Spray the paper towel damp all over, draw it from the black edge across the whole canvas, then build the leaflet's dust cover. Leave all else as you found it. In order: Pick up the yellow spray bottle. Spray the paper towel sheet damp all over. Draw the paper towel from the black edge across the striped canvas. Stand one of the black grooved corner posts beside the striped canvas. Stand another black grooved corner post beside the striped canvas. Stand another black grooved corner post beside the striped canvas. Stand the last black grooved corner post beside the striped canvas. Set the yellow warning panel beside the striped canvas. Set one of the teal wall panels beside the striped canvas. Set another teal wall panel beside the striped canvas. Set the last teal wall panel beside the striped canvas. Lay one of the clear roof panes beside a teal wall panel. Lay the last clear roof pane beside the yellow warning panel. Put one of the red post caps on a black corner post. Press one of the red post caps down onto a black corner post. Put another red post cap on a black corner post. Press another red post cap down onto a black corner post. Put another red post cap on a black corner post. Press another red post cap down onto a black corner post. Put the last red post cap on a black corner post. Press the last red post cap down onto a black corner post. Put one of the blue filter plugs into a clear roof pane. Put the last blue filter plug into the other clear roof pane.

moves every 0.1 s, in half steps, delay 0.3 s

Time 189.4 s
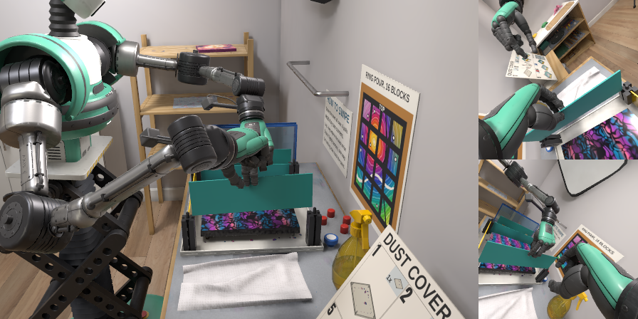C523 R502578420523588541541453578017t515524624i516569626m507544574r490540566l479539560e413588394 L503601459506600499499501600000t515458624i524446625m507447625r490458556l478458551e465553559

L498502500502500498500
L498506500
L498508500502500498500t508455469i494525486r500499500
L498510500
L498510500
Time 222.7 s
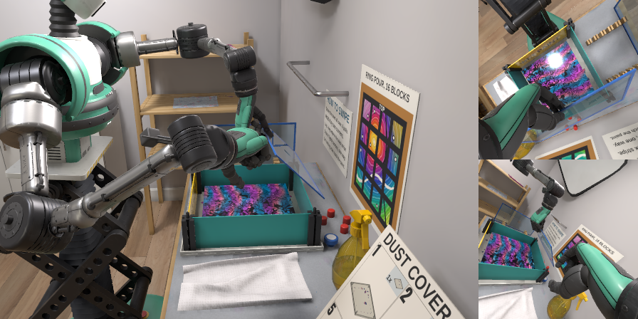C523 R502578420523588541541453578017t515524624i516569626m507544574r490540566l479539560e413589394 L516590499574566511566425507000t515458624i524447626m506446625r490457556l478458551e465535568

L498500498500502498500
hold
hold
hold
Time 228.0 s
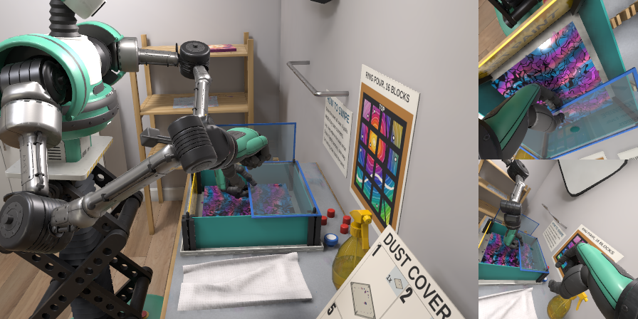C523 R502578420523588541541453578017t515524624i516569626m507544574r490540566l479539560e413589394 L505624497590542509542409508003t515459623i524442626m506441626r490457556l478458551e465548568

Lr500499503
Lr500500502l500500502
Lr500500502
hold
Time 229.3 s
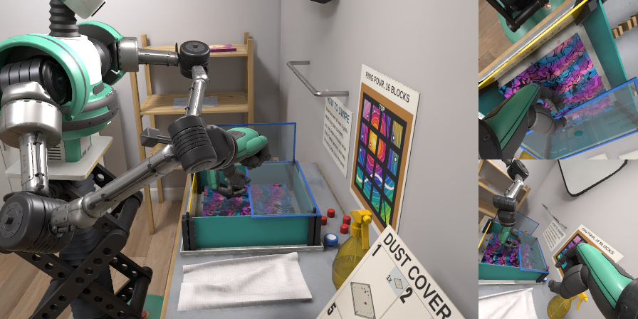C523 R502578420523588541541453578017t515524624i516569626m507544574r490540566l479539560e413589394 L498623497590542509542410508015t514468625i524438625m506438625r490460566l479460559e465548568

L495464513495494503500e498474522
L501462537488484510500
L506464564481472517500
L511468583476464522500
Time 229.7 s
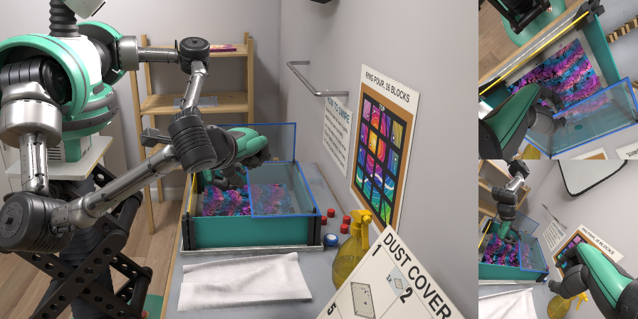C523 R502578420523588541541453578017t515524624i516569626m507544574r490540566l479539560e413589394 L496617497590543509542410508015t514468625i524438625m506438625r490460566l479460559e465545569

L513470594473460524500
L515470596473458524500
L514470598473458526500
L515470596473458526500
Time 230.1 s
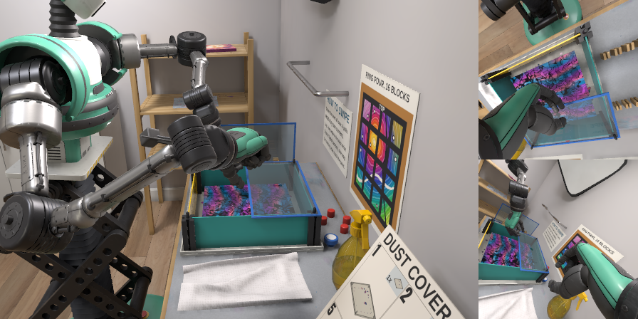C523 R502578420523588541541453578017t515524624i516569626m507544574r490540566l479539560e413589394 L498609514578558521550420534015t514468625i524438625m506438625r490460566l479460559e459542589

L514468598471458525500e439494576
L514468598471458523500
L516468599473458524500
L516472601473460526500
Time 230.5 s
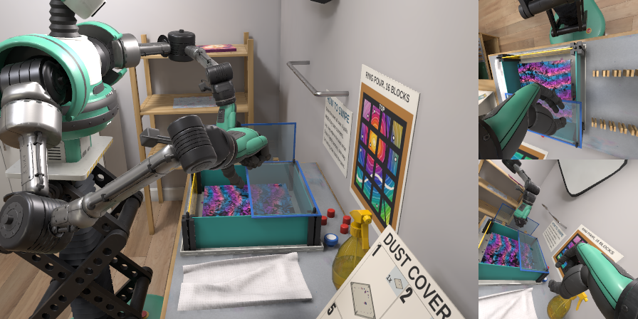C523 R502578420523588541541453578017t515524624i516569626m507544574r490540566l479539560e413589394 L500604535558576529549440563015t514468625i524438625m506438625r490460566l479460559e447542607

L516472601473460526500
L516472601473458526500
L516472601473458526500e461496525
L516472603473458526500
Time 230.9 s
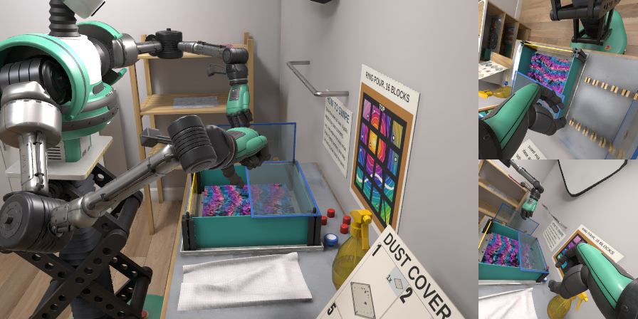C523 R502578420523588541541453578017t515524624i516569626m507544574r490540566l479539560e413589394 L503598556534591526535463586015t514468625i524438625m506438625r490460566l479460559e435542618

L514478600473460524500
L511494594476462522500
L509510571481472517500
L505526538490484510500
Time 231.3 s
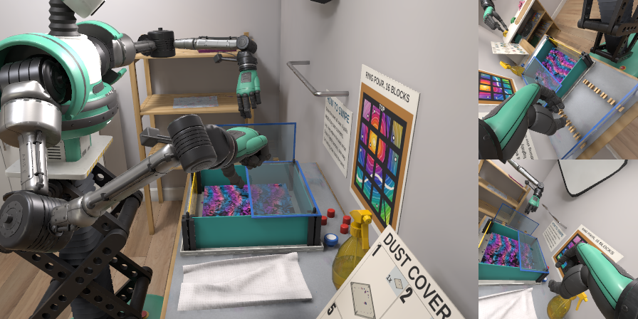C523 R502578420523588541541453578017t515524624i516569626m507544574r490540566l479539560e413588394 L506593576510599513512486598015t514468625i524438625m506438625r490460566l479460559e429542622

L504530513
L502522502
L500512500
hold
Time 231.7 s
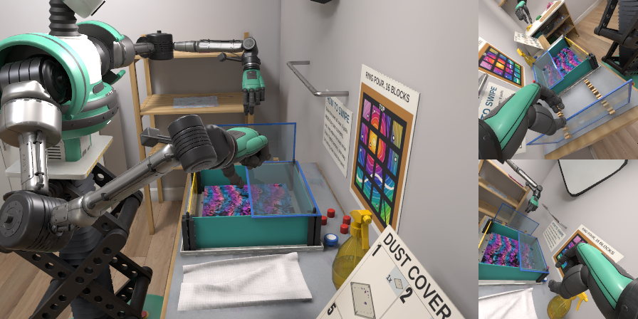C523 R502578420523588541541453578017t515524624i516569626m507544574r490540566l479539560e413588394 L507596586500600504499496600015t514468625i524438625m506438625r490460566l479460559e428544622

hold
hold
L500518500
L498536500502500500500
L498544500
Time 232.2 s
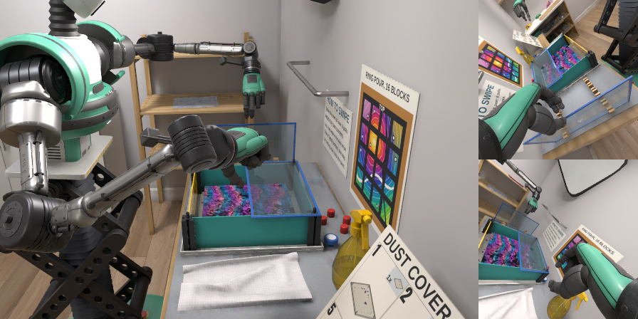C523 R502578420523588541541453578017t515524624i516569626m507544574r490540566l479539560e413588394 L507598586500600504499496600015t514468625i524438625m506438625r490460566l479460559e428545622

L500540500e502504498
L500534500
L500526500
hold
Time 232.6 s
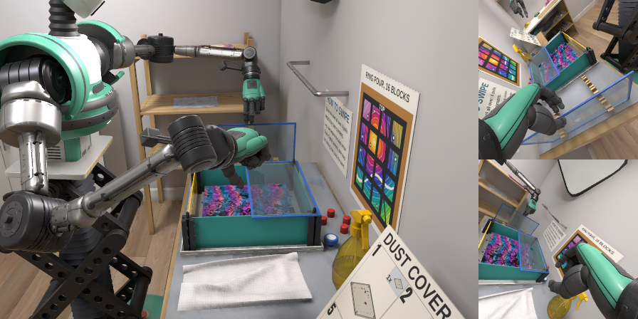C523 R502578420523588541541453578017t515524624i516569626m507544574r490540566l479539560e413588394 L507604586500600505499495600015t514468625i524438625m506438625r490460566l479460559e429547622

L500504502
hold
hold
Lt501495500i500502500m500503500
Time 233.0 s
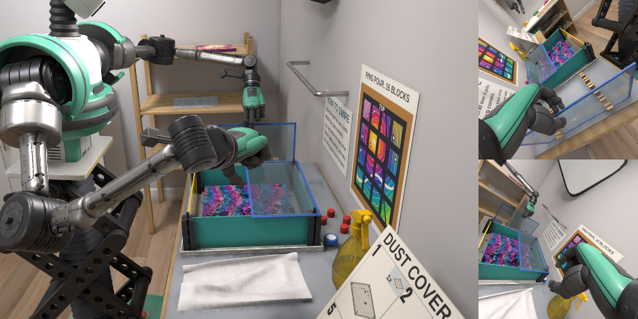C523 R502578420523588541541453578017t515524624i516569626m507544574r490540566l479539560e413589394 L507610586500600505499495600015t514468625i524438625m506438625r490460566l479460559e429548621

Lt501493500i500505500m500505500
Lm500505500
Lt500494500i500505500m500505500
Lt500494500i500505500m500505500
Lt500499499i500505500m500505500
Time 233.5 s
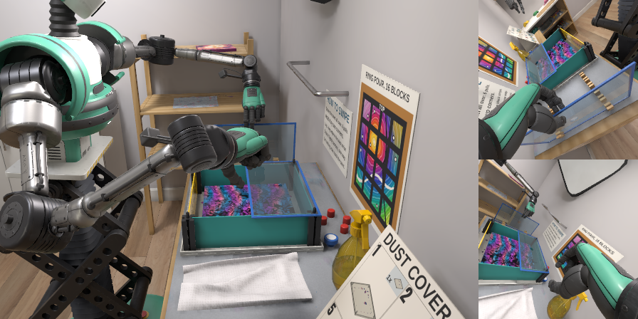C523 R502578420523588541541453578017t515524624i516569626m507544574r490540566l479539560e413589394 L507610586500600505499495600007t515463625i524441625m506442626r490460566l479460559e429548621

Lt500497499i500503500m500501499
Lt502478491i498508496m500509494r500500499l500500499
Lt505460478i496516491m499517489r500500497l500500497
Lt508450466i494523487m498523485
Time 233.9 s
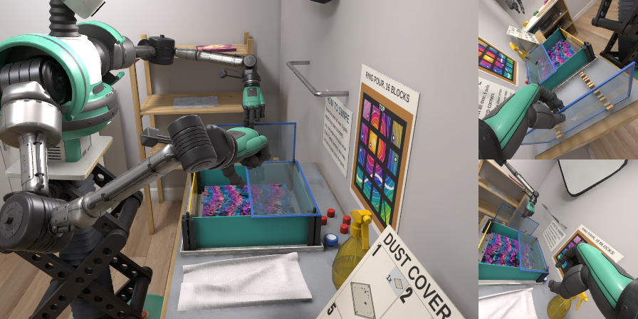C523 R502578420523588541541453578017t515524624i516569626m507544574r490540566l479539560e413589394 L507610586500600505499495600000t515461626i524445626m506446626r490460566l479460559e429548622

Lt508452466r500500497
Lt508453467r500500497l501499498
Ll501499498
L500490498498500500500i494523487r500500497l500499498
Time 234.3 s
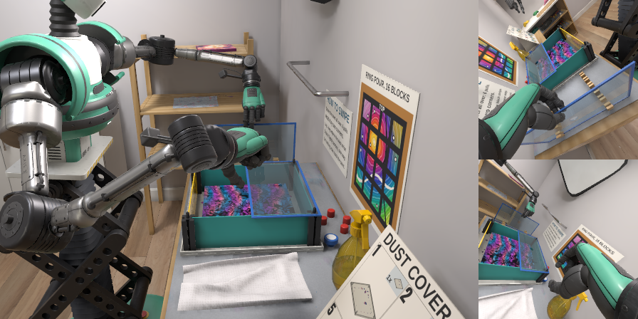C523 R502578420523588541541453578017t515524624i516569626m507544574r490540566l479539560e413589394 L507610586500600505499495600000t515458624i525447625m506447625r490460563l479460557e429548621

L500476498494500501500
L500460500488500500500r500499497l500500498
L500450502484500499500
L498446498486496499500m498523485l500499498
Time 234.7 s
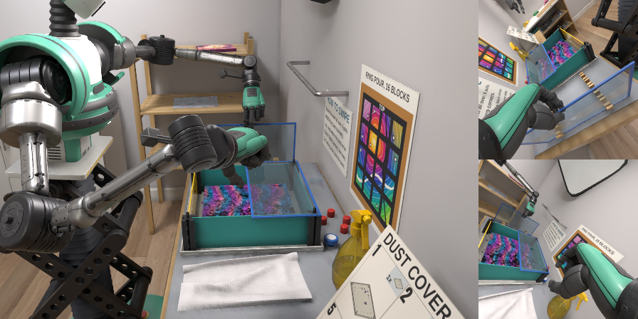C523 R502578420523588541541453578017t515524624i516569626m507544574r490540566l479539560e413589394 L507610586500600505499495600000t515458624i524447625m506447625r491460560l479459555e429548622

L498438487495492503500r499499498l500499498
L494444468505486507500
L492462446510478512500
L490478433513470517500r500498499e500482500
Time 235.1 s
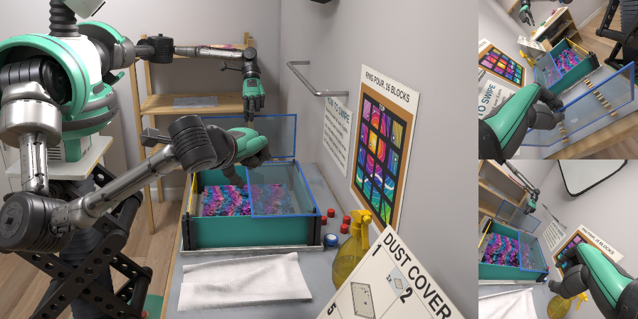C523 R502578420523588541541453578017t515524624i516569626m507544574r490540566l479539560e413589394 L507601585500600495498505600000t515458624i524447625m506447625r491459558l479459553e428546622

L489482429515468517500e509480496
L488480431515470517500e514482492
L488480431513470517500e518484489
L490482431513468517500e525484484
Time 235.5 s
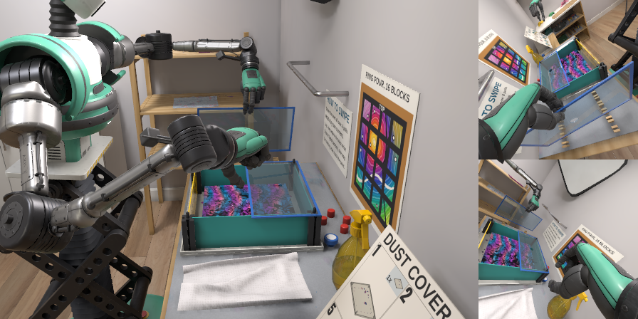C523 R502578420523588541541453578017t515524624i516569626m507544574r490540566l479539560e413589394 L505592576492600501483498599000t515458624i524447625m506447625r490458556l478458551e427543623

L490482431516468515500
L490482431516468515500
L488486431515468517500
L488488431515468517500
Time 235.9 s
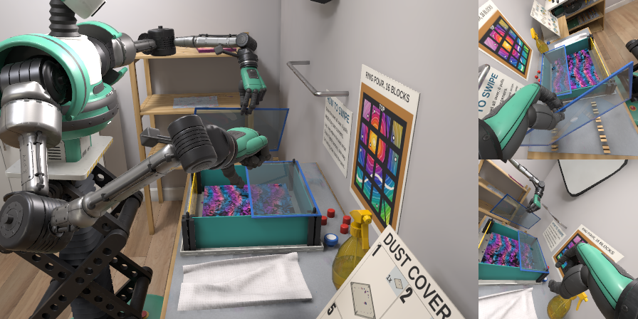C523 R502578420523588541541453578017t515524624i516569626m507544574r490540566l479539560e413588394 L502589562479597509463483591000t515458624i524447625m506447625r490457556l478458551e431540620

L490490433515470517500
L490492433514470515500e542476459
L488494433513468517500e541474457
L488496433515468517500
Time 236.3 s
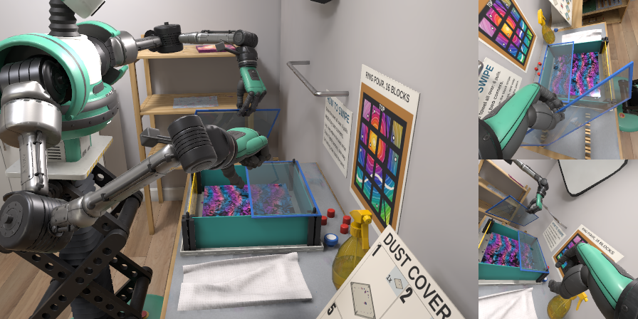C523 R502578420523588541541453578017t515524624i516569626m507544574r490540566l479539560e413588394 L498586546464592515444466576000t515458624i524447625m506447625r490457556l478458551e441535613

L488502433515468517500
L490502433516470515500
L490504435516470515500
L488506435515468517500
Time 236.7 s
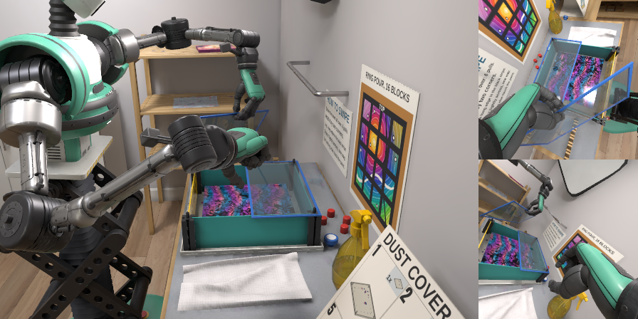C523 R502578420523588541541453578017t515524624i516569626m507544574r490540566l479539560e413588394 L496585534451586515435453560000t515458624i524447625m506447625r490457556l478458551e447532606

L488508435515468517500e532488439
L488508435515470517500e530490434
L490506435514470515500e526490436
L488508435513468517500
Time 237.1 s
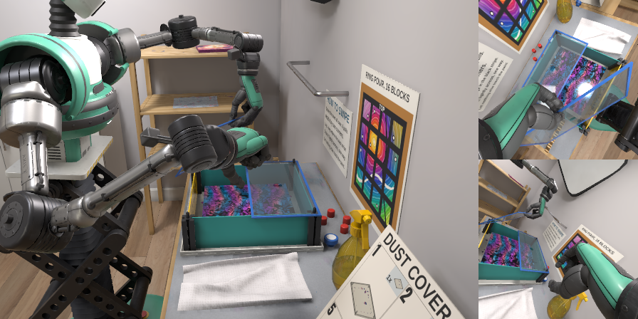C523 R502578420523588541541453578017t515524624i516569626m507544574r490540566l479539560e413588394 L492586519437577511430438535000t515458624i524447625m506447625r490457556l478458551e457529591

L488508435515468517500
L490516445514474515500
L493526462508482510500
L495528481503490505500
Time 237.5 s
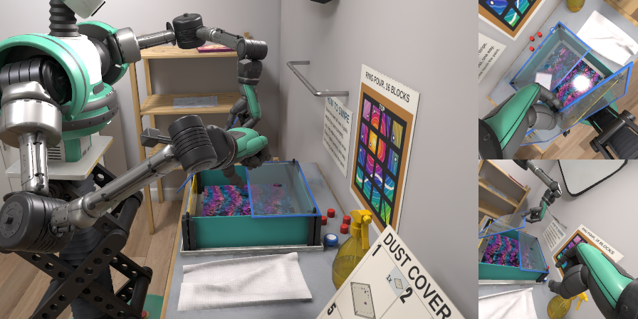C523 R502578420523588541541453578017t515524624i516569626m507544574r490540566l479539560e413588394 L489588505427568504432427512000t515458624i524447625m506447625r490457556l478458551e462528577

L498520491502496502500
L498508498
L498504498
hold
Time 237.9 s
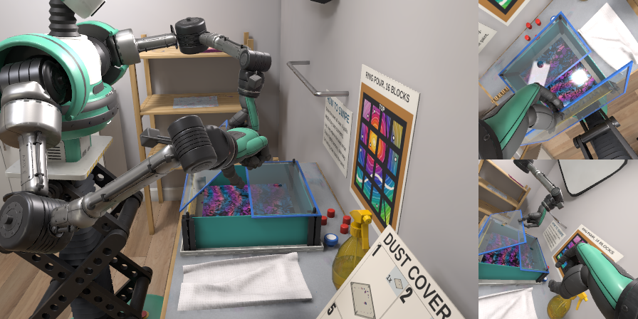C523 R502578420523588541541453578017t515524624i516569626m507544574r490540566l479539560e413588394 L487593497423564499436423500000t515458624i524447625m506447625r490457556l478458551e464531571

L500500500500498502500
hold
hold
hold
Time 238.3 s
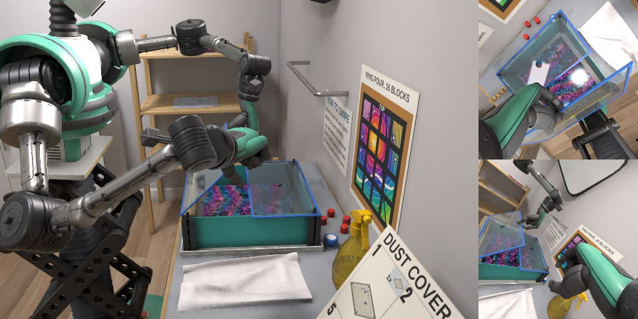C523 R502578420523588541541453578017t515524624i516569626m507544574r490540566l479539560e413588394 L487594497423564499436423500000t515458624i524447625m506447625r490457556l478458551e464532570

L504504501499502508500
L508512503499502516500
L510518502498500520500
L512518502499500518500
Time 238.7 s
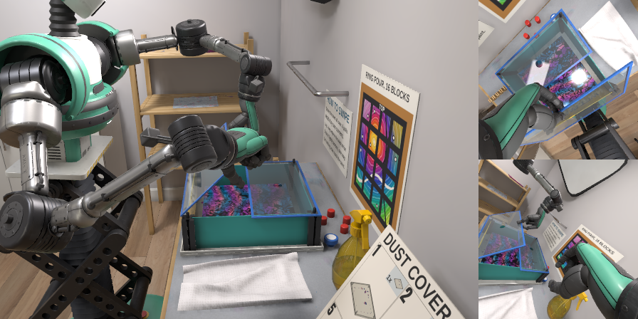C523 R502578420523588541541453578017t515524624i516569626m507544574r490540566l479539560e413588394 L487594497422563498437422499000t515458624i524447625m506447625r490457556l478458551e464532571

L510516502498500512500
L510514502499500506500
L506508501
L504504501
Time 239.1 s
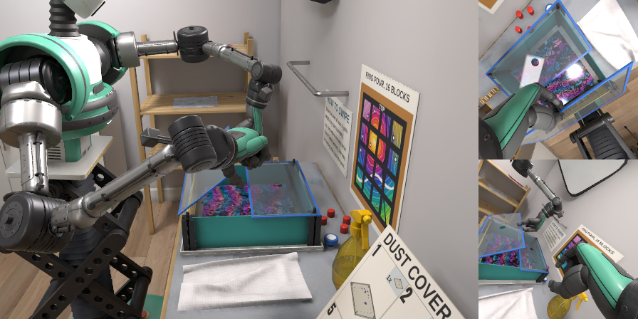C523 R502578420523588541541453578017t515524624i516569626m507544574r490540566l479539560e413588394 L489597497415553499447415500000t515458624i524447625m506447625r490457556l478458551e465537566

L502502500
hold
hold
hold
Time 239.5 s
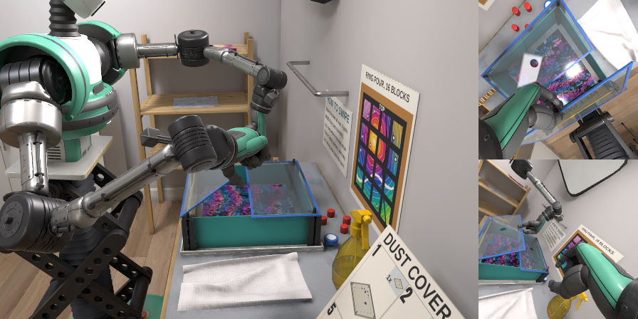C523 R502578420523588541541453578017t515524624i516569626m507544574r490540566l479539560e413588394 L491599497414551498449414501000t515458624i524447625m506447625r490457556l478458551e465539564

L502504500497500504500
L506508501497502506500t508454468i494524486
L506512501
L506510499500500502500
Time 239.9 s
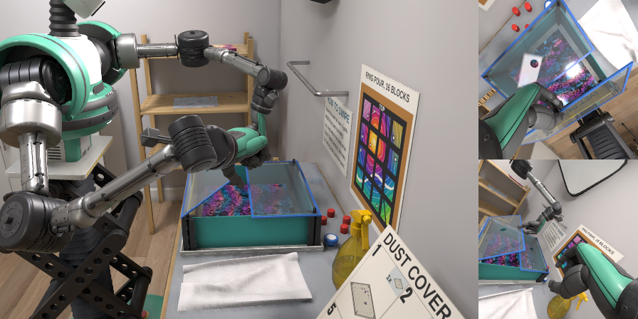C523 R502578420523588541541453578017t515524624i516569626m507544574r490540566l479539560e413588394 L491599497414551498449414501000t515458624i524447625m506447625r490457556l478458551e465539564

L508512499
L510514500
L510516502
L512518500500500498500
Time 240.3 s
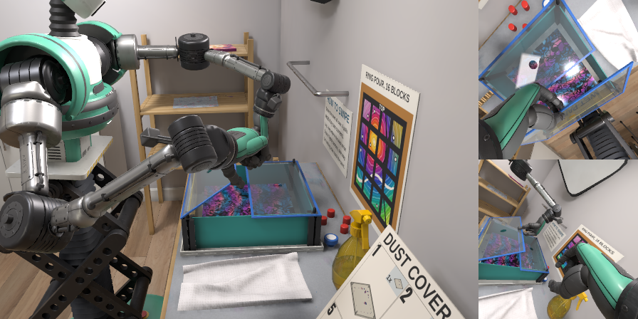C523 R502578420523588541541453578017t515524624i516569626m507544574r490540566l479539560e413588394 L492601497413549498451413502000t515458624i524447625m506447625r490457556l478458551e465541562

L512520500501498496500e499502492
L512522500
L512522502499500496500
L512526502499500494500
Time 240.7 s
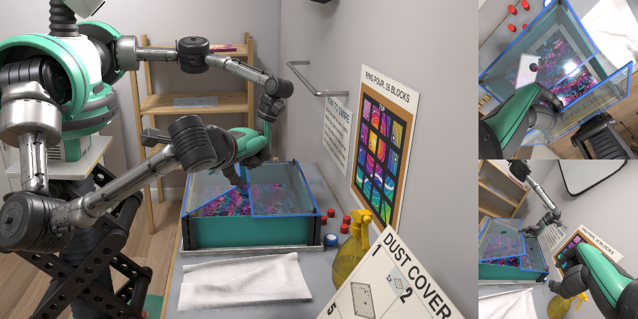C523 R502578420523588541541453578017t515524624i516569626m507544574r490540566l479539560e413588394 L494605497413549498451413502000t515458624i524447625m506447625r490457556l478458551e466544559

L512528502
L510528500501498496500
L508528499501498494500t507455470i494525486m498524484
L506524499
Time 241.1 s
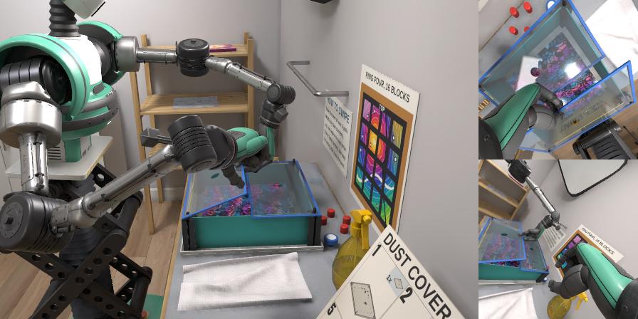C523 R502578420523588541541453578017t515524624i516569626m507544574r490540566l479539560e413589394 L497610497414551497449414502000t515457624i524446625m506446625r490457556l478458551e466545558

L504516501501500496500
L504510501
hold
L502502500
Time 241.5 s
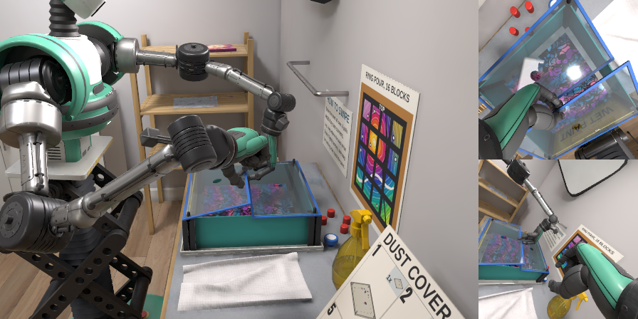C523 R502578420523588541541453578017t515524624i516569626m507544574r490540566l479539560e413589394 L499616497416553497446416502000t515457624i524445625m506446626r490457556l478458551e465548556

hold
hold
Lt508457471i494527485m498526482
hold
Lt505466480i495521489m499520487
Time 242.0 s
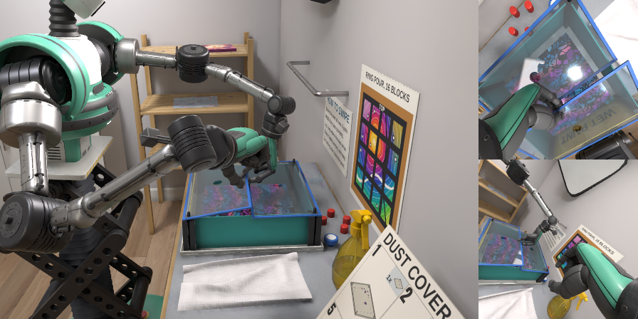C523 R502578420523588541541453578017t515524624i516569626m507544574r490540566l479539560e413589394 L499617497416554497446416501000t515457624i525445626m505445626r490457556l478458551e465549555

Lt501487495i499507497m499507496
Lt500501500i499499500m500499500
Lt500501500i499499500
Lt500502500i499499500m500499500
Lt500502499i500499499m500499499
Lt500507499i500496499m500496499r500501501l500501501
Lt500507500i500495499r500501502
Lt500505501m501497499r500502506l500502505
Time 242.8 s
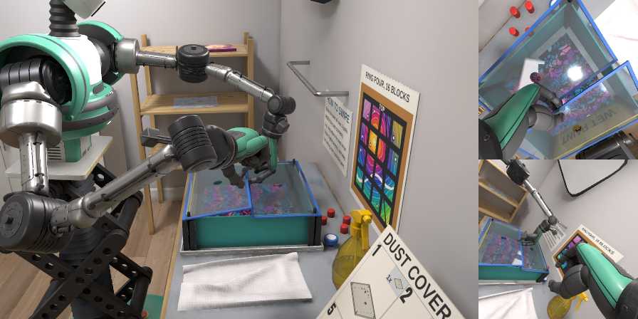C523 R502578420523588541541453578017t515524624i516569626m507544574r490540566l479539560e413589394 L499618497416554497445416501003t515460624i524442626m506442626r490457556l478458551e465549556

Lr500501504l500501504
Li500501500r500501503l501502504
Li500502500m500500499r500502503l501501504
Li500503500r500502503
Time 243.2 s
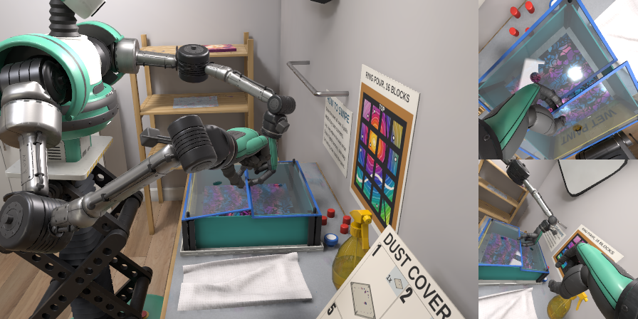C523 R502578420523588541541453578017t515524624i516569626m507544574r490540566l479539560e413589394 L499617497416555497445416501013t515466624i524437625m506438625r490459560l478460554e465549556

Lr500501503
Li500502500m500501500
hold
Lr500499501l500500501
